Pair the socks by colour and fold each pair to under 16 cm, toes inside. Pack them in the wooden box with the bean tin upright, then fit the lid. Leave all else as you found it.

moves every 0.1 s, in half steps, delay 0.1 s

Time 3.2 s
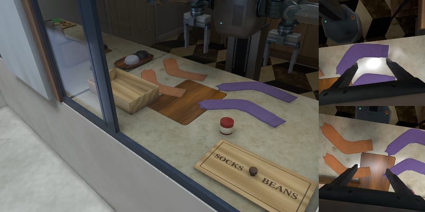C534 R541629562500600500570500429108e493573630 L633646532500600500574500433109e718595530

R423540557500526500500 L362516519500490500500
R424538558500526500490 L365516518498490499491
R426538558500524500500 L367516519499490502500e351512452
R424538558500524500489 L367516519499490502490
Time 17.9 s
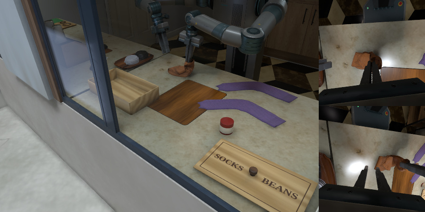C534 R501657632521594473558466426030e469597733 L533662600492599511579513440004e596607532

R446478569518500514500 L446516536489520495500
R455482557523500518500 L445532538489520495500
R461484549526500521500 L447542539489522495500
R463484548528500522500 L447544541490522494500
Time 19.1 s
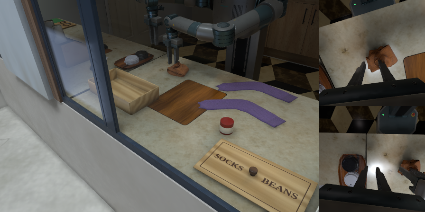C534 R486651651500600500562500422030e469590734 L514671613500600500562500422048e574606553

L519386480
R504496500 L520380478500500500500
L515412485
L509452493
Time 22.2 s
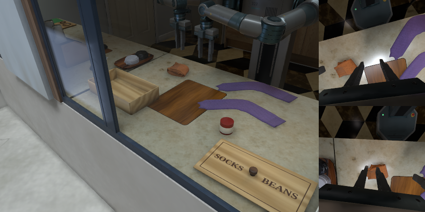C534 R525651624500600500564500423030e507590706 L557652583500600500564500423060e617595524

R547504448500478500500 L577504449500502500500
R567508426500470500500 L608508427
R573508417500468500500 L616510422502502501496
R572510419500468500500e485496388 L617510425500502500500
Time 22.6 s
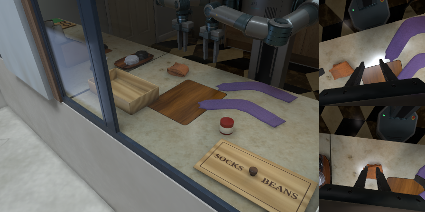C534 R531652617500600500571500429030e504590697 L566652577500600499563500423057e625596516

R570510423500468500500e490496388 L617510427501502498497
R569510422500468500500 L617508427
R569508420500468500500 L617508425501504498500e620506435
R571508421500466500500 L615508424
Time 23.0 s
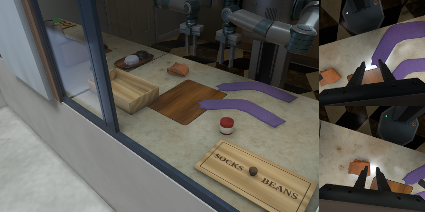C534 R543654602500600500584500445030e502590673 L587654562500600500562500422050e648600500

R571510421500466500500 L615510424500504500495
R571510421498468499500 L617512425
R569510420498468499500 L617510425
R569510420498468499500 L615508424499502497500
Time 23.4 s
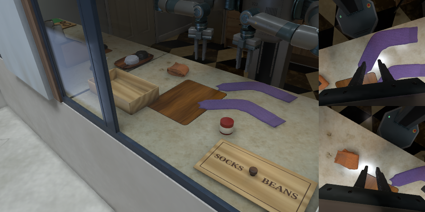C534 R554656589500600500593500462030e504591654 L606656549499600500561501421045e671601491

R569510420499468502500 L615508424499502497495
R571510421499468502500 L615510426
R570510423500468500500 L615510426501502498500
R569510422498466499500e542504403 L615510426
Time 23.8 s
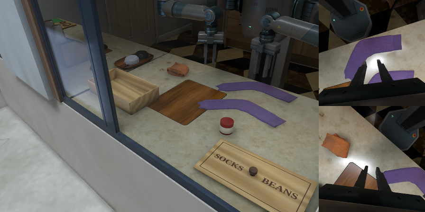C534 R564658577500600501597500478030e508592640 L622658538500600500560500420040e690602488

R568512424498468499500 L612510427500504500496
R565520427498472499500 L606520431
R563532431498476499500 L597530438e637504530
R555550438 L582550447e614510532
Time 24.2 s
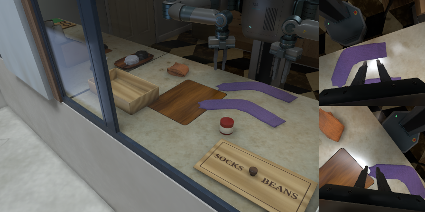C534 R577661562500600501600500498030e517594620 L643661524499600501558501419036e723603491

R545562447 L567562458e589514530
R529552466 L543550474e554512520
L521528487
R503508497 L505506498498500499500
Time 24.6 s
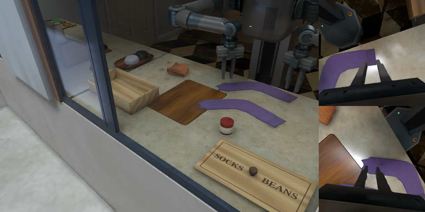C534 R584670554500600501600500503030e523599612 L653670517500600501558501419036e735605495

R501500503
L500498504
hold
hold
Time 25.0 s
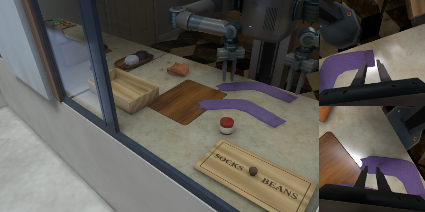C534 R584670553500600500600500502030e523599612 L653670516500600500558500419036e735605495

hold
R498498504 L498498504
hold
hold
L498498504
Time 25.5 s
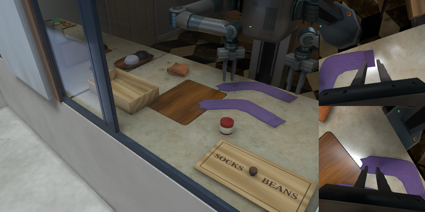C534 R584670553500600500600500502030e523599612 L653671517500600500558500419036e735605495

hold
hold
R501530503 L502530501
R504560502 L503558499
R505572504 L504570500
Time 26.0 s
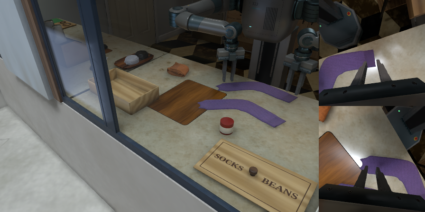C534 R584674554500600500600500502030e523602612 L653675517500600500558500419036e735606495

R504560502 L502558501
R501534503 L501534503
R501516503500500500488 L498516504500502500485
R506504502 L494504508
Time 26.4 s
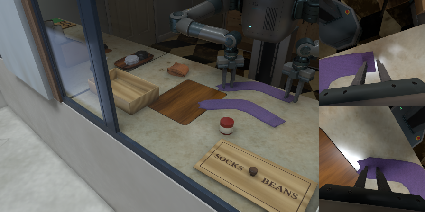C534 R585682553500600500600500502030e523607612 L654682516500600500558500419032e736610495

R512504503500500500490 L493504512500500500490
R516504502500500500491 L489504517500500500490
R516504502500500500495 L488504519498500499495
R514504503 L489504515500500500495
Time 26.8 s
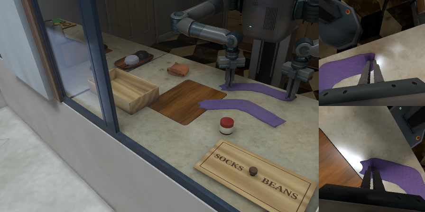C534 R587682553500600500600500502004e524607611 L652682518500600500558500419003e734610495

hold
hold
L500504504
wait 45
R499500502 L500500504
R498486499 L497484501
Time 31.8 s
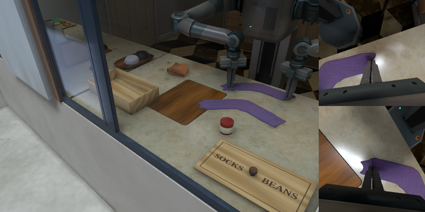C534 R587682553500600500600500502004e525607610 L651682519500600500558500419004e733611494

R495466496 L493466497
R493448491 L490448492
R491442490 L489442489
R494458493 L492456493
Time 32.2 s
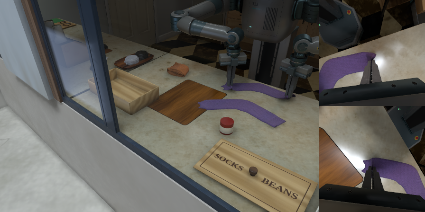C534 R587677552500600500600500502004e525604610 L650677518500600500558501419003e732609494

hold
hold
hold
hold
hold
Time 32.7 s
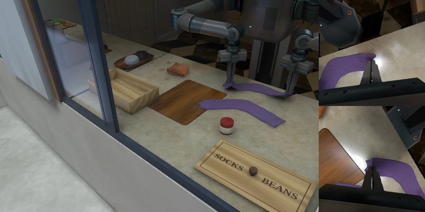C534 R586673551500600500600500502004e525601610 L650673517500600500558501419003e731607493

R481470483 L481470477498502499500
R463442463500502500500 L463442453
R449416445500504500500 L448416431500504500500
R446412441 L444412425500504500500e450462484
R447418439500504500500 L445418423500504500500e446462484
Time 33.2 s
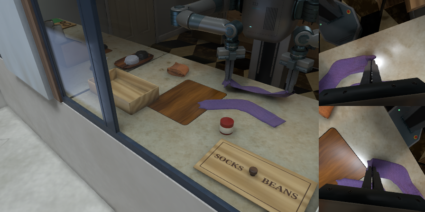C534 R581666546500600500600500502004e525597609 L645666511500600500557500418003e727604492

R448432442499504502500 L446430426498504499500
R451466441497504501500 L449466429498504499500
R451500441497504501500 L452500433
R453534440 L454536438
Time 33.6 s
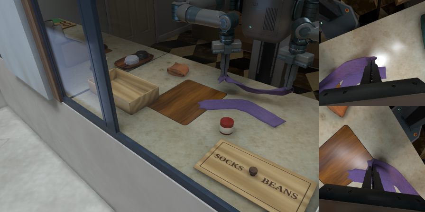C534 R572654535500600500600500499004e527590607 L635654497500600500555500416003e717599489

R456554439 L458554439499502502500
R458564439499502502500 L458564439499504502500
R459568442499504502500 L458566439497504501500
R459566442 L457566441
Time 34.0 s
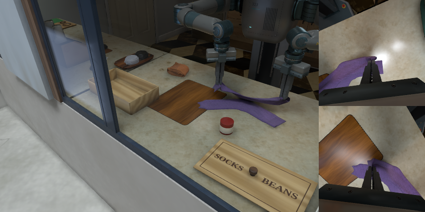C534 R564663524500600501600500498004e531596602 L627663486500600501554501416003e711604489

R457568441 L458566439497502501500
R457566441497502501500 L460566440e451526499
R461564443497502501511 L461562443497502501512
R471542460 L473542461
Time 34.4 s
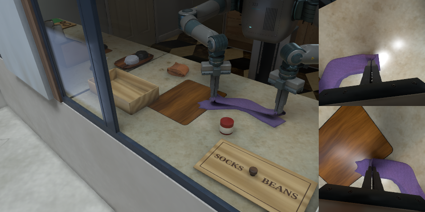C534 R558673516500600501600500496004e536601597 L621673477500600501553501415003e705608488

R485518479497502501519 L484518481497502501520
R493498495 L495498496
R501488503499500502513 L499488502497500501510
R507480514500500500500 L504480506500500500500
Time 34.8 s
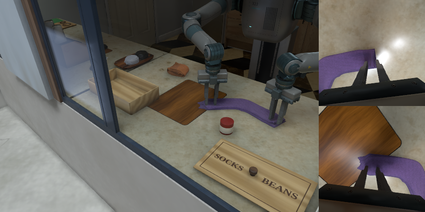C534 R554678510500600500600500495042e539603594 L618678472500600500552500414040e701609488

R515474521500500500512 L510472508500500500510
R520468530 L515466511
R521466532 L517466511
R515474526 L513474510
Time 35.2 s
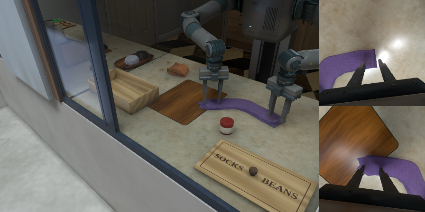C534 R556675512500600500600500495055e537601596 L619675472500600500552500414050e703608488

L506486507
hold
hold
R499524502 L499524502
